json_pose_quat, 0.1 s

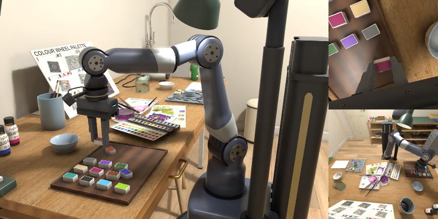R 384 317 59, 0 0 -100, 100 -9 0, 29. Base. Camera -57 970 402, 33 -89 -32, -94 -35 -1
{"arm": {"position": [0.384, 0.317, 0.059], "rotation": [0.002, 0.738, 0.675, -0.001], "gripper": 0.029}, "base": [0.000, 0.000, 0.000]}

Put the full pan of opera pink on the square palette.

{"arm": {"position": [0.384, 0.274, 0.076], "rotation": [0.010, 0.785, 0.619, 0.003], "gripper": 0.020}}
